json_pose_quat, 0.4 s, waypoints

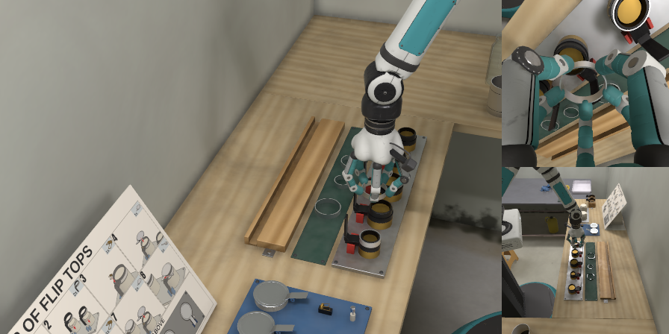R 497 -18 913, 1 0 -100, 92 -40 1, 47, tips 0 -33 147, 29 -9 146, 17 24 146, -18 25 146, -33 -10 147. Camera 690 1138 1834, 4 -80 -60, -100 -2 -4
{"arm": {"position": [0.497, -0.018, 0.913], "rotation": [0.002, 0.837, 0.547, 0.005], "gripper": 0.047, "thumb": [0.000, -0.033, 0.147], "index": [0.029, -0.009, 0.146], "middle": [0.017, 0.024, 0.146], "ring": [-0.018, 0.025, 0.146], "little": [-0.033, -0.010, 0.147]}}

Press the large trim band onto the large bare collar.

{"arm": {"position": [0.479, -0.025, 0.890], "rotation": [-0.001, 0.817, 0.576, 0.000], "gripper": 0.032, "thumb": [0.000, -0.024, 0.143], "index": [0.017, -0.006, 0.141], "middle": [0.011, 0.015, 0.142], "ring": [-0.012, 0.016, 0.141], "little": [-0.018, -0.006, 0.141]}}
